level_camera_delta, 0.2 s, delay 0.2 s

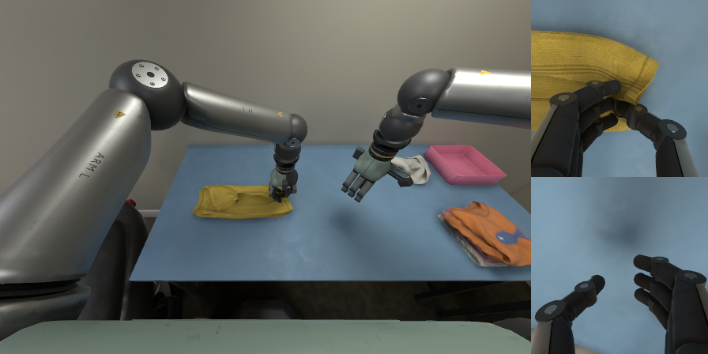R 292 449 342, -1 100 0, -77 -1 -64, 34, tips 0 -27 145, 23 25 147, 0 25 146, -23 25 147. L 62 552 391, 0 100 1, 100 0 -4, 0, tips 0 5 142, 23 -8 144, 0 -12 146, -23 -8 144. Base. Head 0 49. Camera 601, 0 75 66, 100 0 0

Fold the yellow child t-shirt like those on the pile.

R500500500500500500499t500500500i500500500m500500500r500500500 L483466500500499494500t500495498i500501500m500506498r500500500 B500500500 E501500
